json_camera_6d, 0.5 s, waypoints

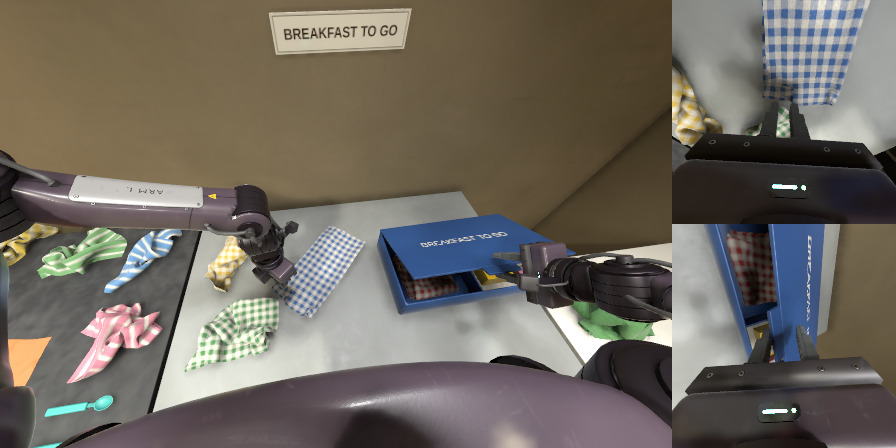R 377 94 512, -10 3 99, -13 -99 1, 34. L -152 153 614, 0 62 79, 80 47 -37, 16. Base. Head -8 52. Camera 666, 0 -62 -79
{"right": {"position": [0.377, 0.094, 0.512], "rotation": [-0.986, 0.130, -0.106, -0.132, -0.991, 0.014], "gripper": 0.034}, "left": {"position": [-0.152, 0.153, 0.614], "rotation": [0.599, -0.631, 0.493, 0.801, 0.472, -0.368], "gripper": 0.016}, "base": [0.000, 0.000, 0.000], "head": [-0.139, 0.906]}

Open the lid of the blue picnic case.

{"right": {"position": [0.374, 0.055, 0.499], "rotation": [-0.986, 0.133, -0.101, -0.143, -0.985, 0.097], "gripper": 0.034}, "left": {"position": [-0.152, 0.153, 0.614], "rotation": [0.598, -0.632, 0.493, 0.801, 0.471, -0.369], "gripper": 0.016}, "base": [0.000, 0.000, 0.000], "head": [-0.139, 0.905]}
